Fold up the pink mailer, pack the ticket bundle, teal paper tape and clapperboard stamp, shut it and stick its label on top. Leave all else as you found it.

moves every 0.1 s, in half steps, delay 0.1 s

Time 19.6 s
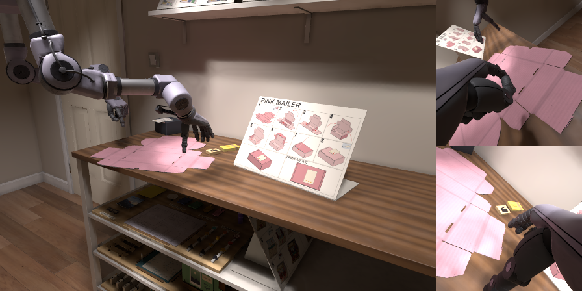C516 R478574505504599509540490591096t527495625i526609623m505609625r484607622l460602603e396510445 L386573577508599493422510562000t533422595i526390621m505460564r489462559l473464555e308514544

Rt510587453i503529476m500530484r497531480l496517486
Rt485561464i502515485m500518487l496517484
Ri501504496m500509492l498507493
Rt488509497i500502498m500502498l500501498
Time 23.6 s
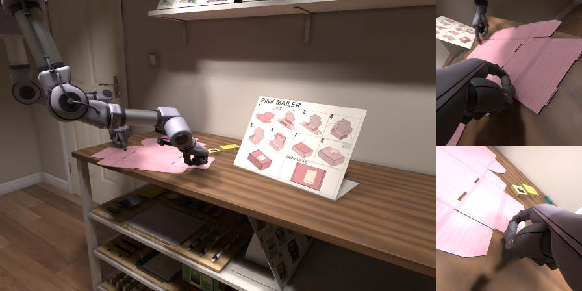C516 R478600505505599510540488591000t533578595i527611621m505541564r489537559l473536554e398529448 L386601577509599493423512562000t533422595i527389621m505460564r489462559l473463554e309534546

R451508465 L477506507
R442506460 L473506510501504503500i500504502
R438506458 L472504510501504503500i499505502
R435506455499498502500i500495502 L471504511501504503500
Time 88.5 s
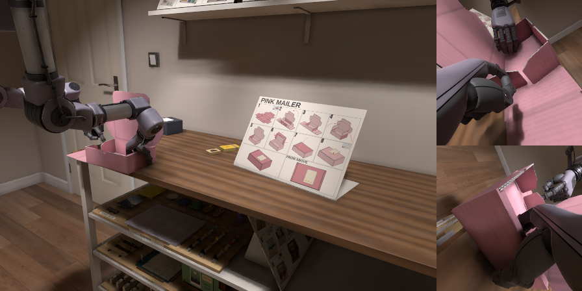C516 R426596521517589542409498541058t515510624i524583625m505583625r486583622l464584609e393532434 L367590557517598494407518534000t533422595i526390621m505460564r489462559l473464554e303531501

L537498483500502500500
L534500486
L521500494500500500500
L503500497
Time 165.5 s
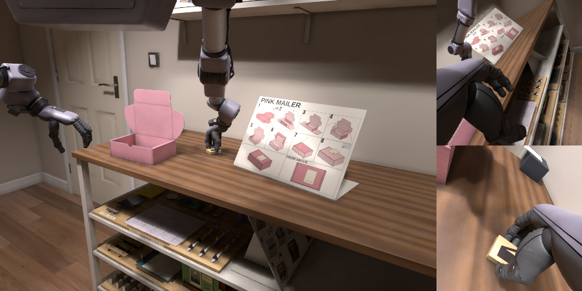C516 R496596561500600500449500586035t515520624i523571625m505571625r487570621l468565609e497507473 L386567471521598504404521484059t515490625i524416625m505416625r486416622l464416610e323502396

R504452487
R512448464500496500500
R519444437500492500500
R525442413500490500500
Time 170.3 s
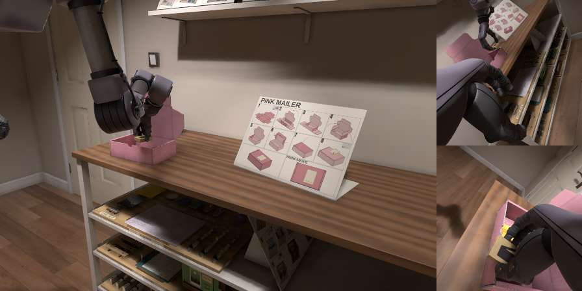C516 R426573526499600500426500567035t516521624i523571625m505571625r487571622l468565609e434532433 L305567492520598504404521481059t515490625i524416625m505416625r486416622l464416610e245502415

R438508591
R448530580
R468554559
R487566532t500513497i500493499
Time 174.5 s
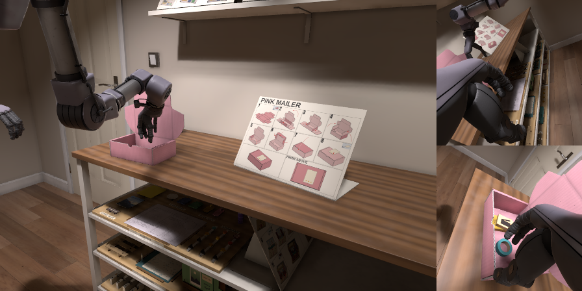C516 R434573521500600500446500584051t515514624i523580626m505580626r486580622l465580609e413531431 L316567495521598499402521506059t515490625i524416625m505416625r486416622l464416610e238502436

B486508451
B489505463
B494503480
hold
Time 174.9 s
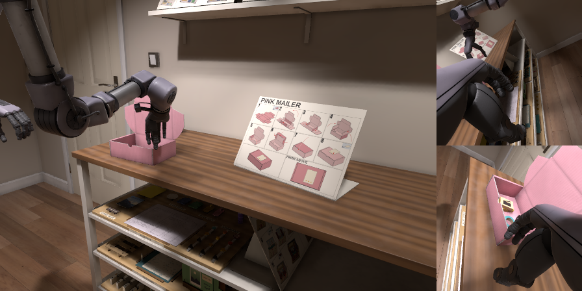C516 R443573502500600500459500591051t515514624i523580626m505580626r486580622l465580609e409531417 L323567495520598496404521521059t515490625i524416625m505416625r486416622l464416610e237502449

hold
hold
hold
hold
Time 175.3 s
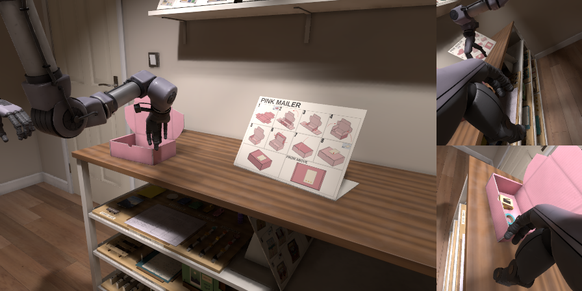C516 R443573501500600500460500592051t515514624i523580626m505580626r486580622l465580609e408531416 L323567495520598495405521522059t515490625i524416625m505416625r486416622l464416610e237502450

hold
Lt513493501i501492500m500497501
Lt541472495i502476496m500486501r499490500l499497499
Lt554448479i505453482m500460498r498473498l497487495
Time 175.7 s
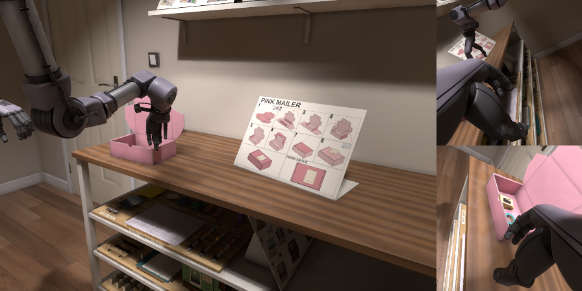C516 R443573501500600500460500592051t515514624i523580626m505580626r486580622l465580609e408531416 L323567495520598495405521522058t532482625i525406625m505412626r486414622l464415609e237502450

Lt539432461i505455477m500443483r496455487l495476489
Lt499431455i504469479m500454481r495454479l493470481
Lt484455469i502487488m500477486r497469480l495476481
Li501494493m500490491l497486487
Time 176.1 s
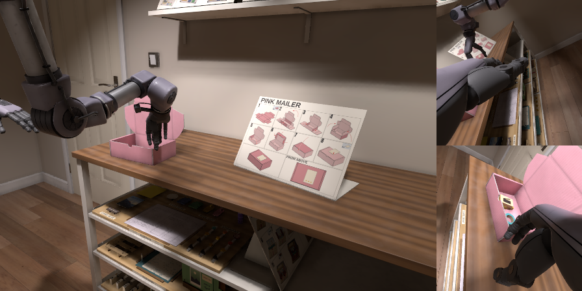C516 R443573501500600500460500592051t515514624i523580626m505580626r486580622l465580609e408531416 L323567495520598495405521522035t569408581i530361602m505356611r481365607l458387595e237502450

Lt494495497m500493492r499494494
Lt497498499
Rt513506501i501509500m500504501r500501500
Rt540527494i503528496m500517503r499511501l499503500
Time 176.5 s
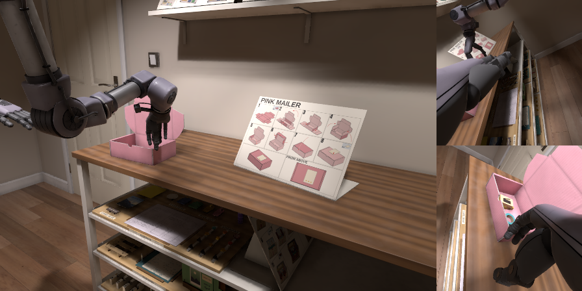C516 R443573501500600500460500592051t515514624i523580626m505580626r486580622l465580609e408531416 L323567495520598495405521522029t557397574i530357597m505347602r480355597l456378586e237502450

Rt552549479i505545486m500547495r497529499l497512497
Rt539565462i505549475m500563480r496545490l494527488
Rt502566456m500551475r495547479l492535479
Rt483545469i502517486r497531481l495524484
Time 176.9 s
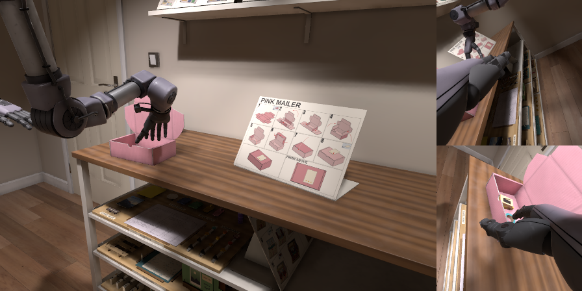C516 R443573501500600500461500592043t574582589i529636604m505644611r482626613l459607599e408531416 L323567495520598495405521522029t556396574i530357597m505347602r480355597l456378586e237502450

Rt483521486i501507492m500509491l497512490
Rr499507493l499506494
R499498502501502503500t498502499i500502498r499505495 L503500503498498499500
R491488520508514520500t498501500 L519504532487478494500
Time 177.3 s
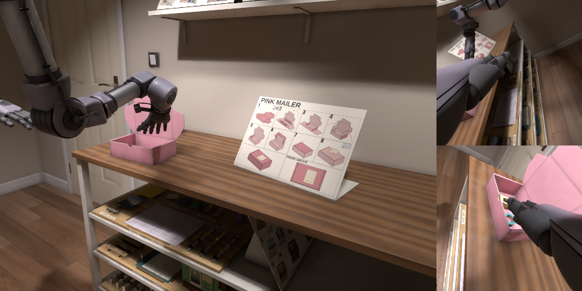C516 R443573501500600500461500592030t557603575i530642597m505653602r480642600l456620587e408531416 L323567495520598495405521522029t556396574i530357597m505347602r480355597l456378586e237502450

R480478540518526542500t499501500r500502498 L539506566473454487500
R480468548522534554500 L553504583462442481500
R480462546520536559500 L556502586459440478500
R486458542517536563500 L558496585458444475500
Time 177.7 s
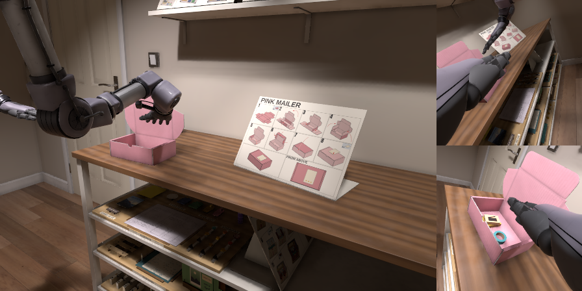C516 R439567510471595515482480596029t556604575i530643597m505653602r480644597l456622586e412531414 L332567508534593483406532484029t556396574i530357597m505347602r480355597l456378586e244510452

R495456540518538567500t501500500 L560492585456448473500
R505456535515536568500 L563486584456452468500
R513458530512536571500 L565480585454452466500
R525458525511536573500 L566476587451456465500
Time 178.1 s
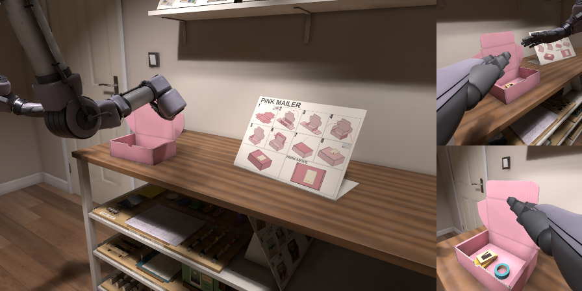C516 R437555520434564539527471592030t557603574i530643597m505653602r480644597l456622586e420531410 L349564528564571472433536435029t556396574i530357597m505347602r480355597l456378586e261522459

R534462520511536573500t498501500 L565472585451460463500
R545466517510536577500 L568466586448462460500
R555470512510534579500 L569464584449466458500
R567474507510532579500t501500500 L570460582447470455500
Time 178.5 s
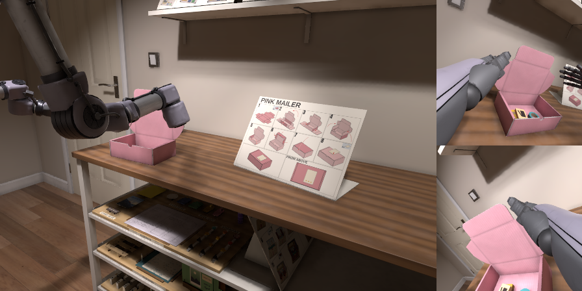C516 R444547524423525559557487581029t556604574i530643597m505653602r480644597l456622586e424530407 L362557544586542471459523412029t556396574i530357597m505347602r480355597l456378586e273527464

R571482502509532575500 L570456580448474453500
R548490501505522548500 L572454576446478453500
R518496504502508520500t499500500 L572452575447480455500
R510494528501496504500t498501500 L563464569465492472500
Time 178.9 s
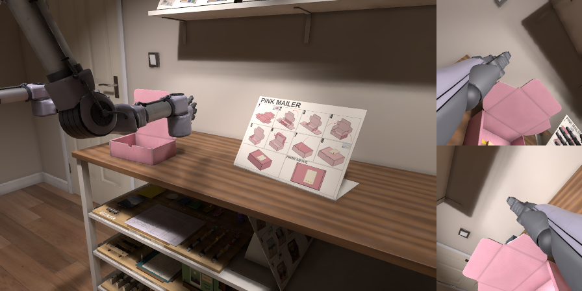C516 R456542525432489573572512569030t558603574i530643597m505653602r480644597l456622586e429529405 L378545561598499479479496402029t556396574i530357597m505347602r480355597l456378586e290529474

R515490558500490500500 L556480561489506490500
R508486570501488498500t499500500 L553486549500510500500
R496490562501490498500 L553490532501508503500
R481498544498494499500 L548498508499504502500
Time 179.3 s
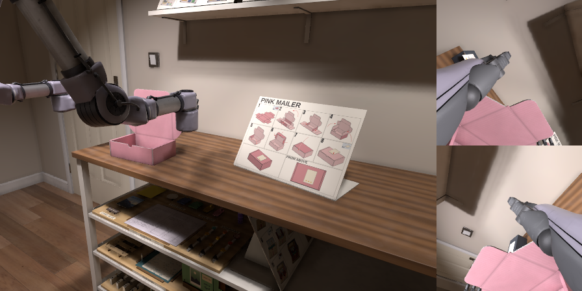C516 R458540537427488568567512574029t555604574i530643597m505653602r480644597l456622586e433525417 L390540573596488476475488404029t556396574i530357597m505347602r480355597l456378586e304525487

R470500532 L542500493500502500500
R476500515 L525502489
Rt500501500
hold
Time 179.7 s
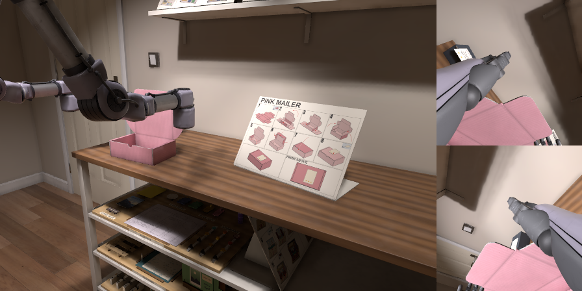C516 R453540542426489567565512575030t556603574i530643597m505653602r480644597l456622586e431524424 L397540572596488475473488404029t556396574i530357597m505347602r480355597l456378586e312523489

R500500500
hold
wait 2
R499502502 L498500499
hold
